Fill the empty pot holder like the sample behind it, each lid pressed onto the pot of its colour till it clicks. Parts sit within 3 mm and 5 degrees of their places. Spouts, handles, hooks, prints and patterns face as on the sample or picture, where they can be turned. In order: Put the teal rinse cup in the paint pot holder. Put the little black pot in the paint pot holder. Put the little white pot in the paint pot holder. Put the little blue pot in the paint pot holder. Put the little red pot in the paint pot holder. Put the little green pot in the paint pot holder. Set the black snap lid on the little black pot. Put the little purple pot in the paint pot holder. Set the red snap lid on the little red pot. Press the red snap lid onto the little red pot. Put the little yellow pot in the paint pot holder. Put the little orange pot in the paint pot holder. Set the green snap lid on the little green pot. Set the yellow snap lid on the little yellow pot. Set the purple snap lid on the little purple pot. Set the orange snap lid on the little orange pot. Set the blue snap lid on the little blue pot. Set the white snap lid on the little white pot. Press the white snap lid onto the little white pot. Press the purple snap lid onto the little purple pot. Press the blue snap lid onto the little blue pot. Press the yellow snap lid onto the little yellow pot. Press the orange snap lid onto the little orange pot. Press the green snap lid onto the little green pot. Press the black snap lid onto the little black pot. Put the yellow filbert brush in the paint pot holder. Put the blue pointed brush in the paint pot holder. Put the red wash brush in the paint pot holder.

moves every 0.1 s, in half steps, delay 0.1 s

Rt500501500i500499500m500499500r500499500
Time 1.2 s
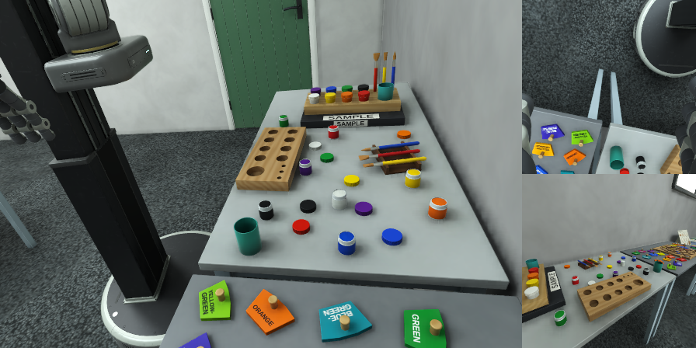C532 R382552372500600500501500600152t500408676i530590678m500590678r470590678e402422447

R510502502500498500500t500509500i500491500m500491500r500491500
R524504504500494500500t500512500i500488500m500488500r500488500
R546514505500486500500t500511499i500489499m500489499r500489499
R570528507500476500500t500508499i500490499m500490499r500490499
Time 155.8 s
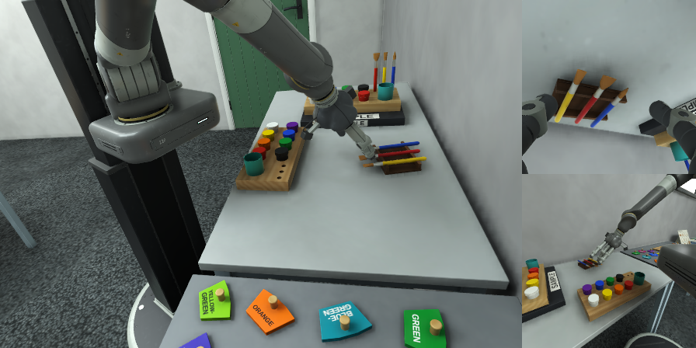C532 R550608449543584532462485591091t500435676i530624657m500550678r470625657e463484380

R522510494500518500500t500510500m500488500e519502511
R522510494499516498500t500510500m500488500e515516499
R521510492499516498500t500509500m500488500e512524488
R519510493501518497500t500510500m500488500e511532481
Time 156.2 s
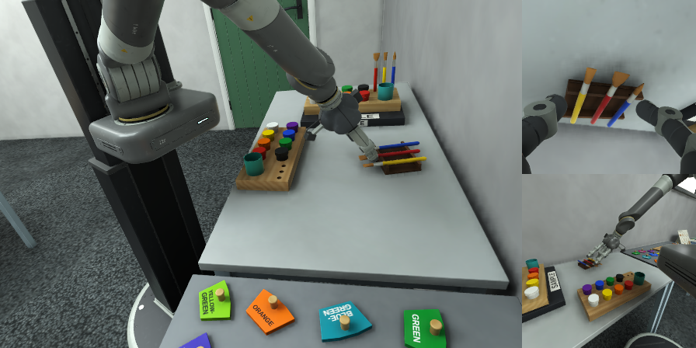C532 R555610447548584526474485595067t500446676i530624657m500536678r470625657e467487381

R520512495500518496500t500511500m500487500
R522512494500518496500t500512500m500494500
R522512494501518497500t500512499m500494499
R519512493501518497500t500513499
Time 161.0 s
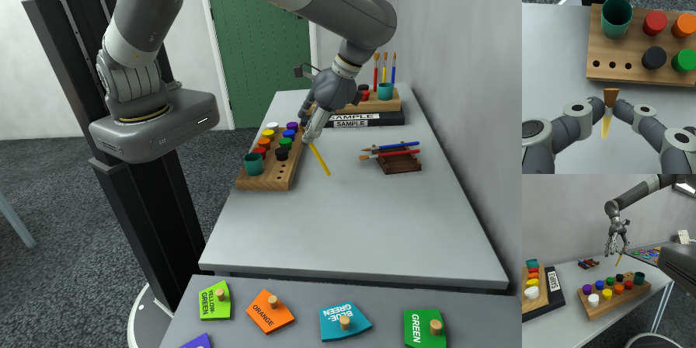C532 R516592438448583518526496596006t500484675i530595676m500513677r470595676e475491384

R452480520507504539500
R451484523507504539500
R457488520506504532500
R466500516504502522500
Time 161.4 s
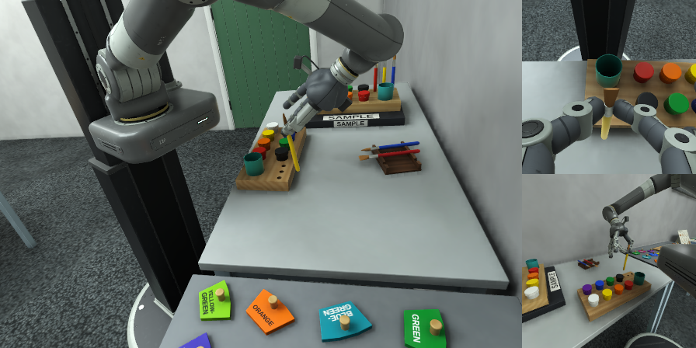C532 R505587443427564524530499595006t500484675i530595676m500513677r470595676e480496385

R476506511502502514500
R489504505
R497500499501500502500
hold
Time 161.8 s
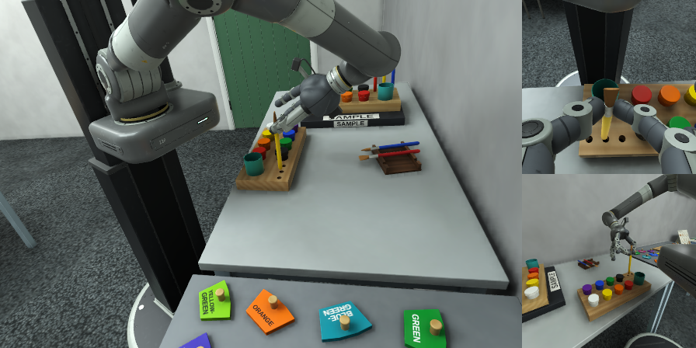C532 R501587445422557525531500595006t500484675i530595676m500513677r470595676e481498385

R500500500
R500504500
R500508500503502496500
R500512500
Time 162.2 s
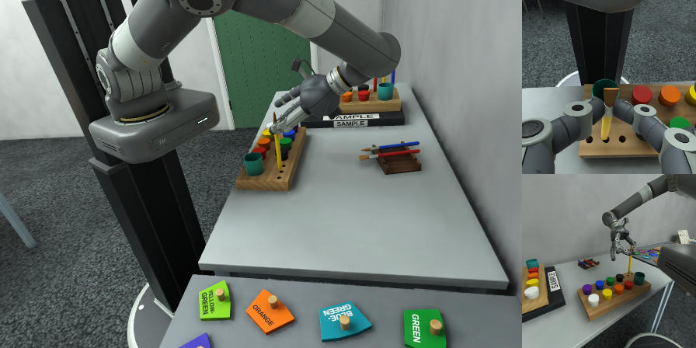C532 R501588445423558526531499595006t500484675i530595676m500513677r470595676e481498384

R500514500502502499500
R500518500
R500522500
R500524500e506520493
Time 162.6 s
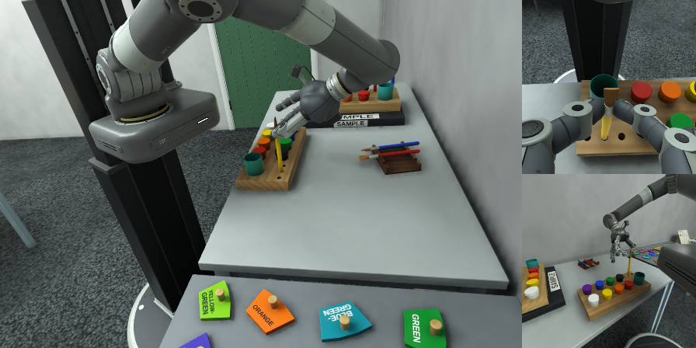C532 R501592445423558527532498595006t500484675i530595676m500513677r470595676e482501383

R500528500
R500522500
R500510500
hold
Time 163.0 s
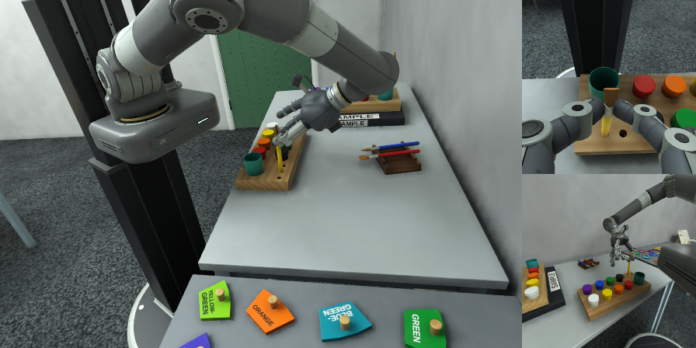C532 R501597445423558527532498595006t500484675i530595676m500513677r470595676e483504383

hold
R499500498
Rt500505498m500492497
Rt500502499m500497499
Rt500499500m500501500
Rt500498500m500502500
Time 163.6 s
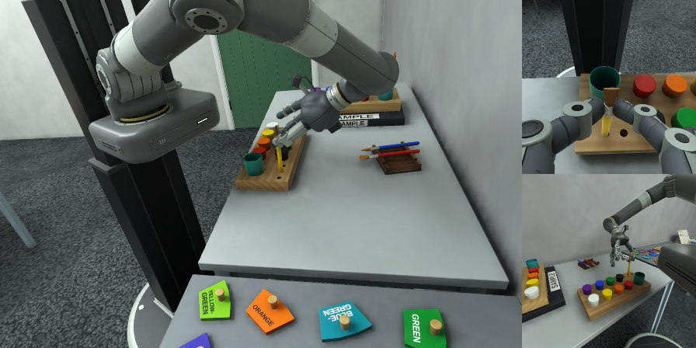C532 R501597445423558527532498595008t500483675i530595676m500514678r470595676e483504382

Rt500497500m500503500
Rt500496500m500503500
Rt500497500i500504498m500503500r500504498
Ri500515492m500503500r500515492
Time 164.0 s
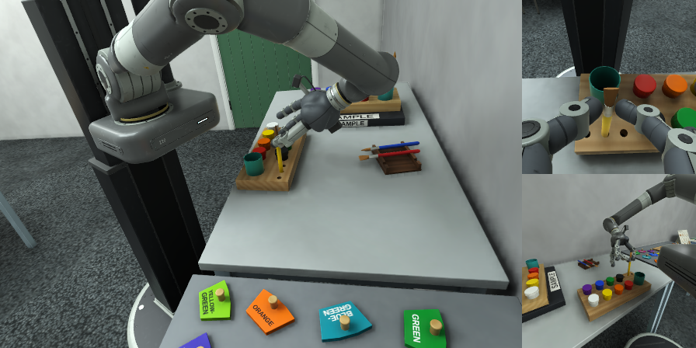C532 R501597445423558527532498595015t500480675i530595676m500518678r470596676e483504382

Rt500499500i500517491r500517491
Rt500499500i500516490r500516490
Ri500515489r500515489
Ri500512490r500512491
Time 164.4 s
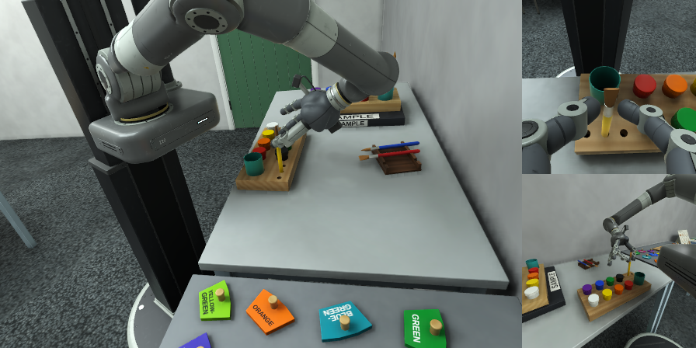C532 R501597445423558527532498595017t500479675i530615664m500519678r470616664e483504382

Ri500509493r500509493
hold
hold
R501500497
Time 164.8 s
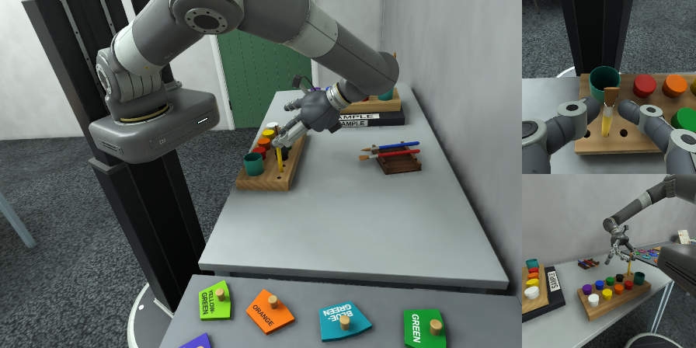C532 R501597445423558527532498595018t500478675i530625657m500519678r470625657e483504382

R514492493
R531486490501500497500
R547490496499498487500
R554496503494496478500
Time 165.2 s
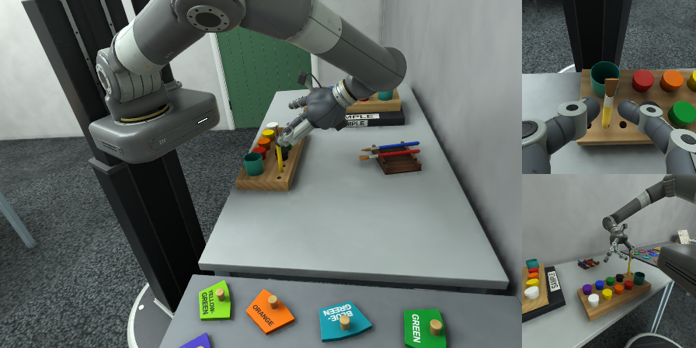C532 R507595443426561527532497595018t500478675i530624657m500519678r470625657e484503384

R557504513493494470500
R557510518493494466500
R556512520494494463500e501486511
R553514519494494463500e496486506
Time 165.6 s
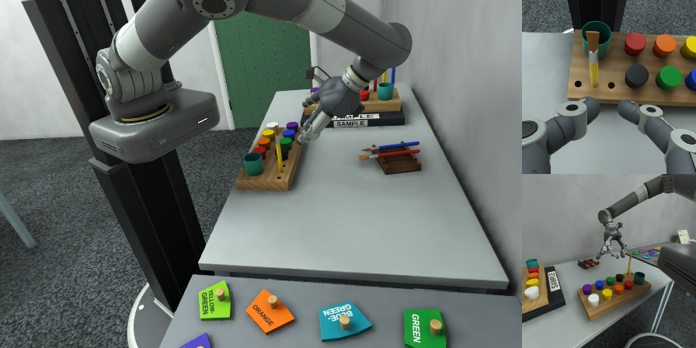C532 R521597447441578520526495596018t500478675i530624657m500519678r470625657e485499388

R553514519492494464500e497484508
R554514521492494464500e497484508
R554514521494494463500e497486508
R553516519494492463500e494486507
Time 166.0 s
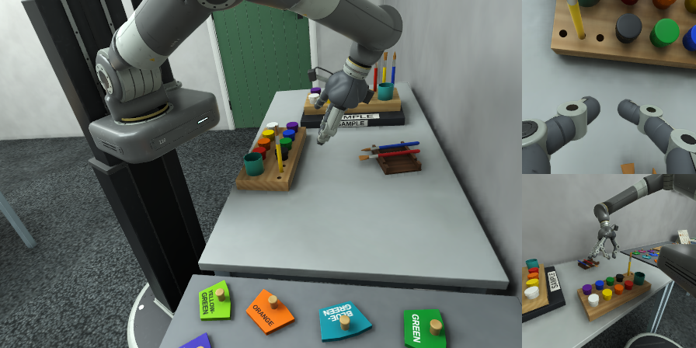C532 R533601451464592513520494598018t500478675i530624657m500520678r470625657e485496390

R553516519493492461500e497486508
R554516521493494461500
R551516520494494463500
R551516520494494463500
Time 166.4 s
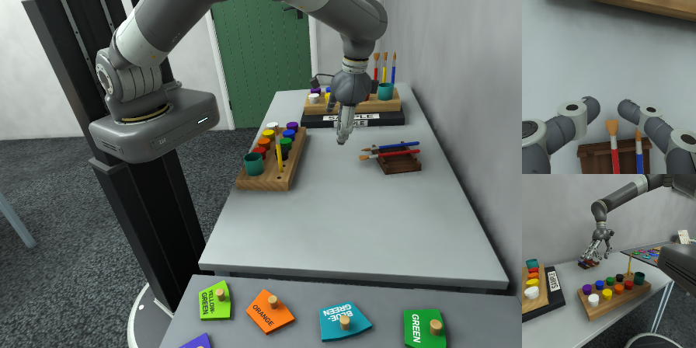C532 R546605455490599506513495599018t500478675i530624657m500520678r470625657e485493393

R553518519494494463500
R553518519492494464500
R553518519491494462500e508492521
R551518520493492461500
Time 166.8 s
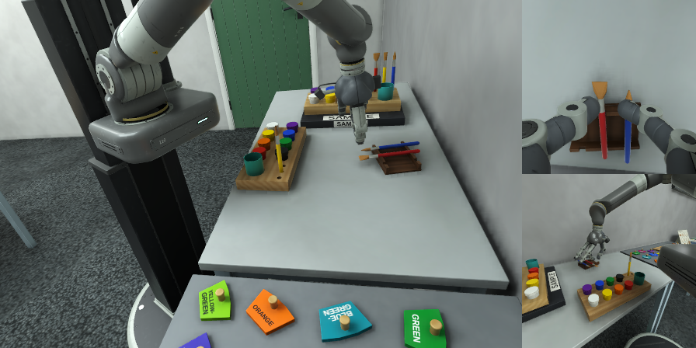C532 R559608460517599500508498600018t500478675i530624657m500520678r470625657e487491398

R551518518494492463500
R553518519494492463500
R552522517494494463500
R550522516492494464500e526516528
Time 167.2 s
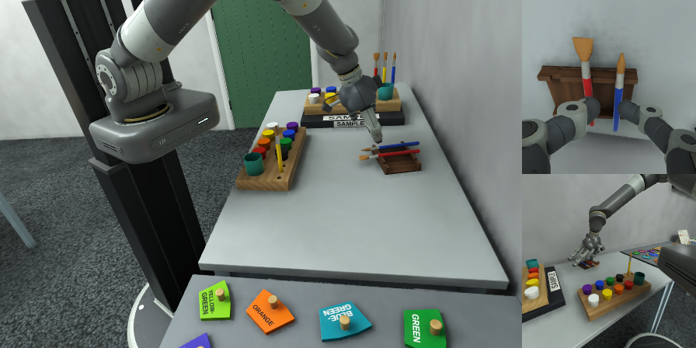C532 R571613464543590497502502600018t500478675i530624657m500520678r470625657e491491405

R540524514493494470500e526524519
R527524511496496478500
R513514505499498487500
R504504498
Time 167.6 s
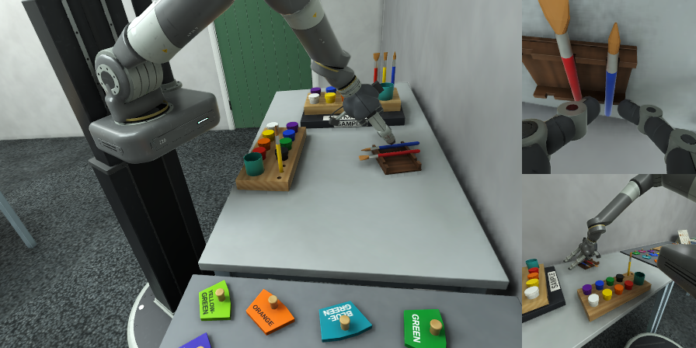C532 R578617467557582496500505600018t500478675i530624657m500520678r470625657e496496408

hold
hold
R500512500
R498524501
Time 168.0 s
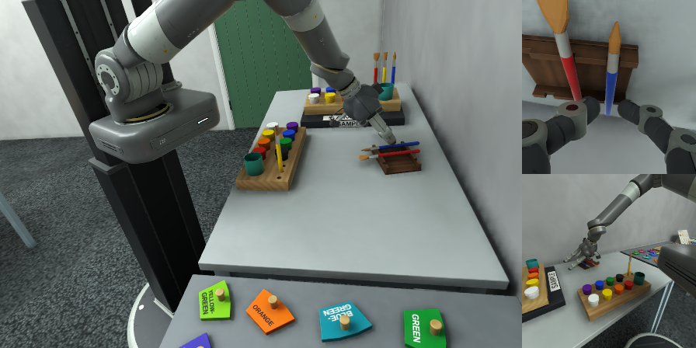C532 R578618467557582496500505600018t500478675i530624657m500520678r470625657e496496408

R498530501
R499530498t500503500m500496500
R499522498t500504500
R500512500m500495500
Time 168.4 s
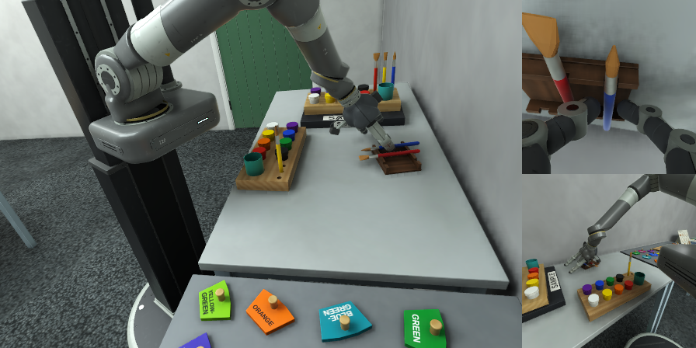C532 R578624467557582496500505600013t500480675i530624657m500517678r470625657e498501408

Rt500504500m500495500
Rt500504500m500495500
R499500498t500499500m500499499
Rt500502499i500499501m500495498r500499501
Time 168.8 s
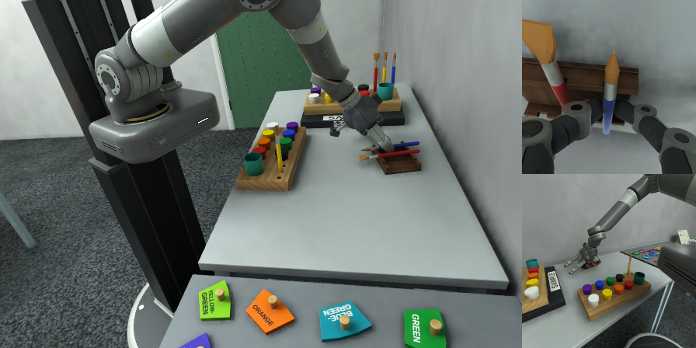C532 R578624467557582496500505600009t500482676i530624657m500514679r470625657e499501408

Rt500505498i500495504m500490496r500495504
Rt500507497i500492507m500489495r500491508
R500498500i500493506m500490496
R500484500t500507497i500492506m500490496r500492506
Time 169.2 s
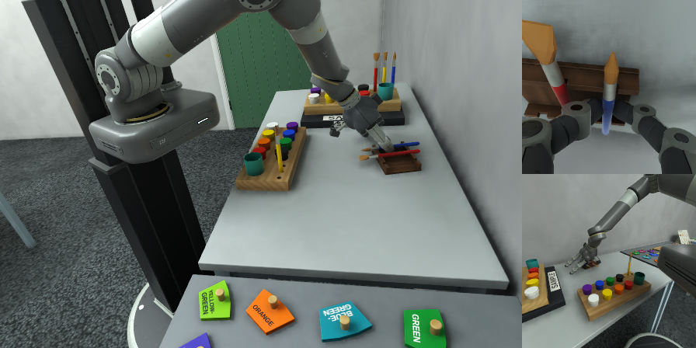C532 R578624467557582496500505600007t500483675i530618663m500513677r470617663e499501408

R497466499i500491506r500492506
R485456487507506506500t500507498i500493505r500492505
R470456474516516515500i500492505r500492505
R457464460524524524500i500492505e452474445
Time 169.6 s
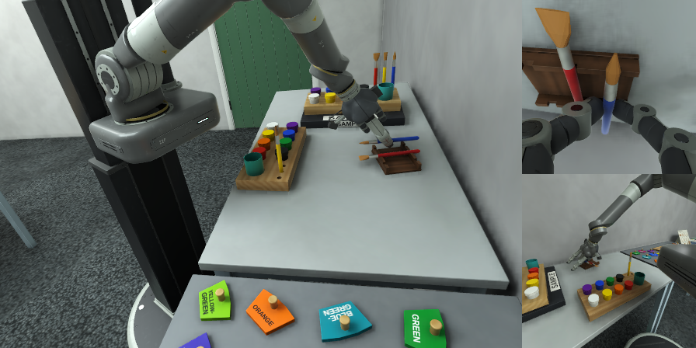C532 R575616464553585497505500600007t500483675i530609670m500513678r470607670e493494405

R445472453531530529500i500494503r500494504e445484429
R440478448535534532500i500495502r500494503e441496422
R437478450533534533500i500496502r500496502e439508418
R434480454533532533500i500495503
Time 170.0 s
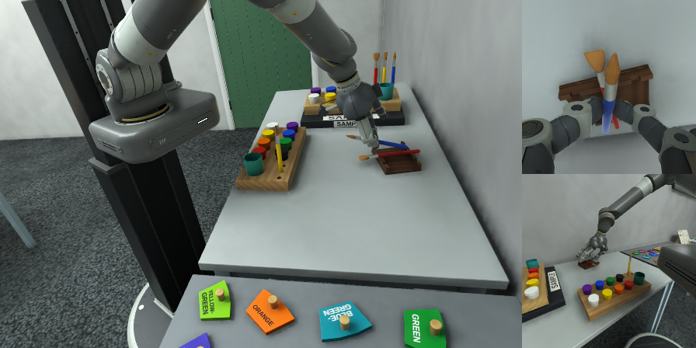C532 R562611453533594509531480593007t500483675i530601674m500513678r470600674e480492388

R432480454535534532500i500494502r500497501
R429480458535534532500i500497501
R428480463536534534500i500498501r500497501
R427482466536534534500i500499501r500497501e428544430
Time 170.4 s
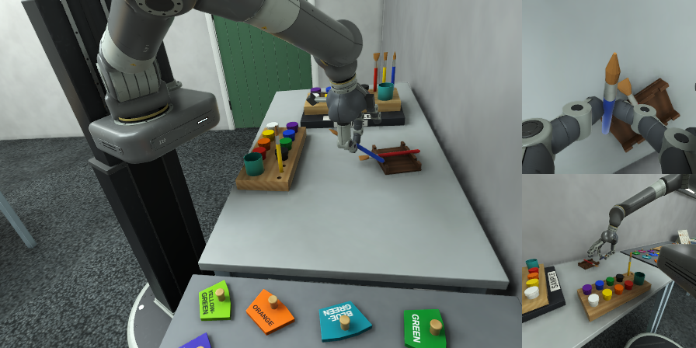C532 R546606444515595527560469574006t500483675i530596676m500513678r470597675e465497372

R426482469536532534500e425546434
R423482472536532534500e422544442
R421482477533534533500e419542450
R421482482533534533500e415542456
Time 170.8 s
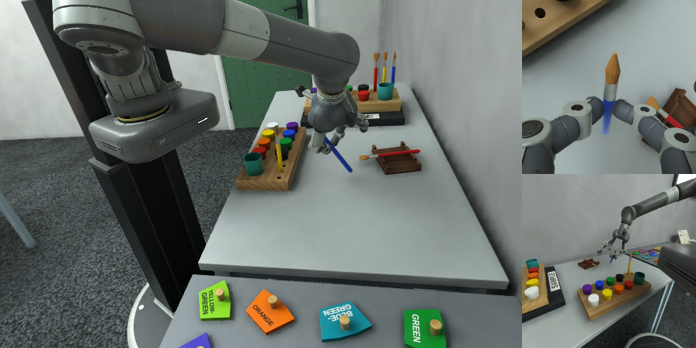C532 R529602439503587549583471548006t500483675i530595677m500513678r470595676e447506359

R420482485536532534500e413540461
R419484487535532532500e410540467
R419486492535532532500
R420488493535532532500
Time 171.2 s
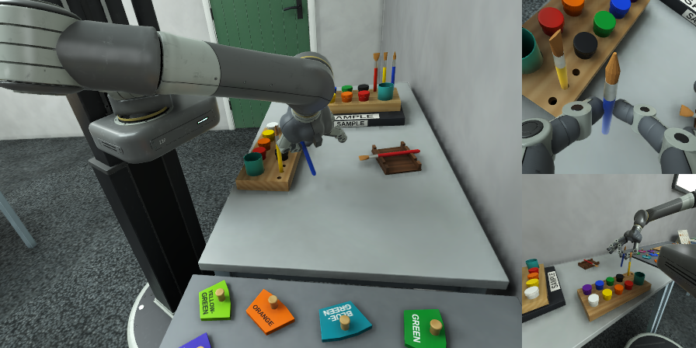C532 R511598436499572570597484519006t500483675i530595677m500513678r470595676e426514352

R425490495532530531500
R440500499524522522500
R461508501513512514500
R482508500506504508500
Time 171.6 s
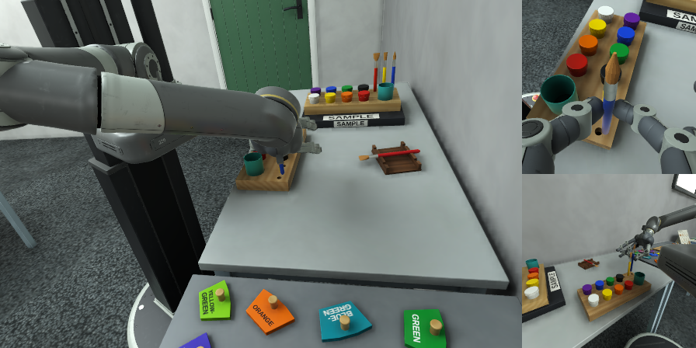C532 R498597436501558581600499499006t500483675i530595677m500513678r470595676e410520350

hold
R500500500
hold
hold
R502506499501498497500
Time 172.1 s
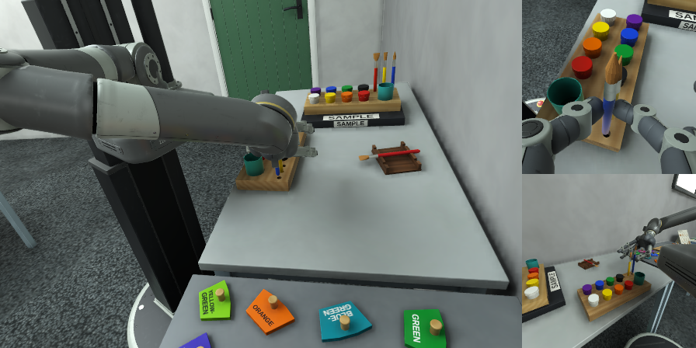C532 R497597436500558582600500499006t500483675i530595677m500513678r470595676e410520350

R502512499
R500514500
R500516500
R500520500
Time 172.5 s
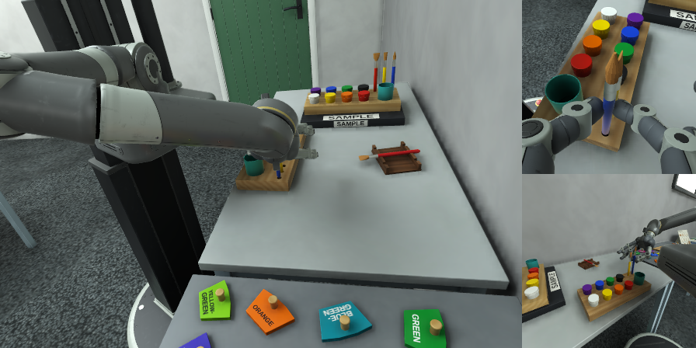C532 R497600436500557582600499500006t500483675i530595677m500513678r470595676e411522350

R500524500
R500526500
R500526500499500498500e503522496
R500516500
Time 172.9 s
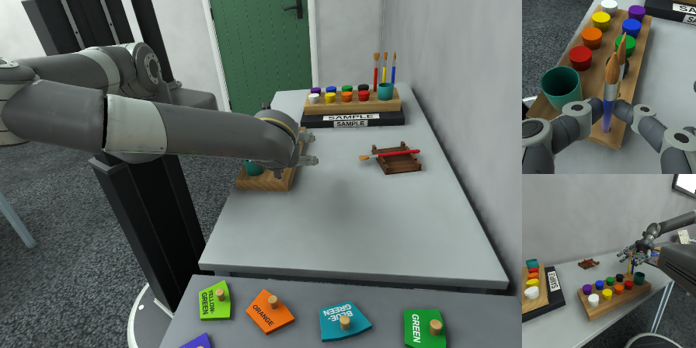C532 R497605436500557582600499500006t500483675i530595677m500513678r470595676e412526349

hold
hold
hold
Rt500504499m500495498
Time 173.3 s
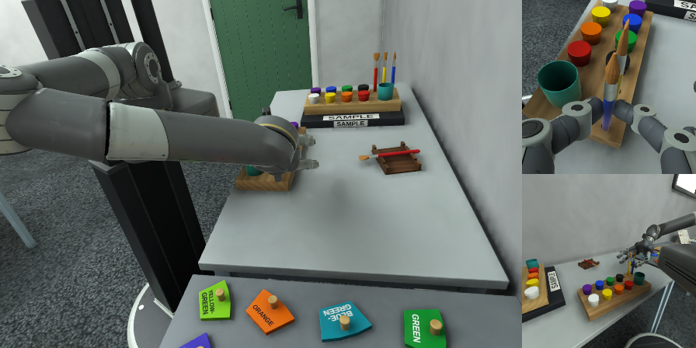C532 R497607436501557582600498500007t500483675i530595677m500513678r470595676e412526349

Rt500500499m500499500
R501500502t500498500m500501500
Rt500497500m500502500
Rt500496500m500504500
hold
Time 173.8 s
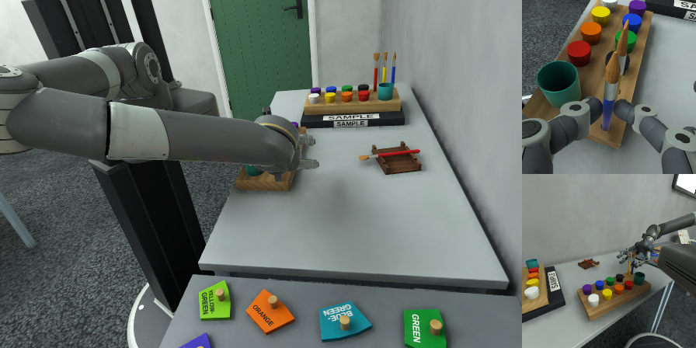C532 R497607436501557582600498500011t500481676i530595677m500515678r470595676e412526349

Rt500498500i500510495m500504500r500510495
Ri500517491r500519489
Ri500517490r500520488
Ri500515490r500518488
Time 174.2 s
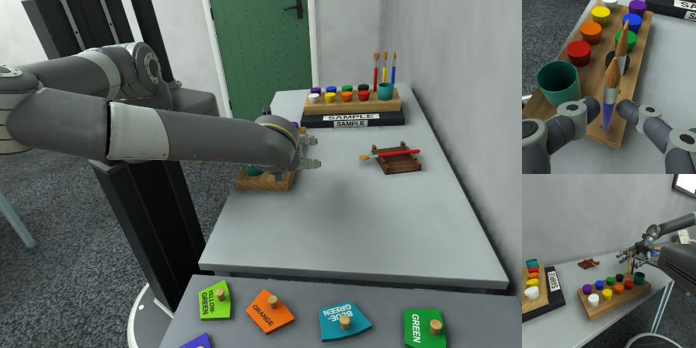C532 R497607436501557582600498500018t500478675i530607671m500519678r470608669e412526349

Ri500512491r500511492
Ri500511491r500507494
Rr500504496
Ri500504496
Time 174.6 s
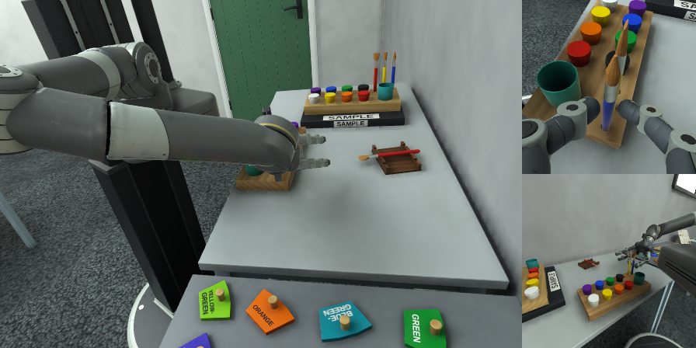C532 R497607436501557582600498500018t500478676i530622660m500520678r470622659e412526349

Ri500502498
hold
hold
R497500499
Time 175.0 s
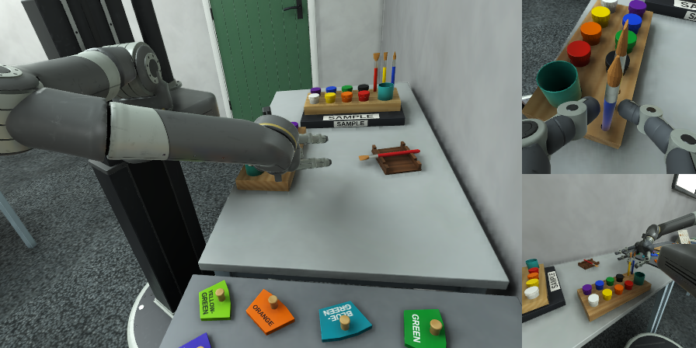C532 R497607436501557582600498500018t500478676i530624657m500520678r470624657e412526349

R496500497
R497492484
R503486470
R522488467492490493500
